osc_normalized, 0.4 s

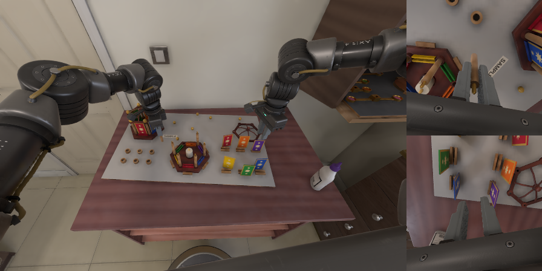R 502 -299 205, 0 0 -100, 99 16 0, 20. L 643 114 128, 0 0 -100, 98 19 0, 11. Base. Camera 128 -11 663, 65 -10 -75, -15 -99 0

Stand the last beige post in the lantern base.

[0.000, 0.000, 0.000, 0.000, 0.000, 0.000, 0.63, -0.041, -0.431, -0.074, 0.000, 0.000, 0.000, 1.00, 0.000, 0.000, 0.000]
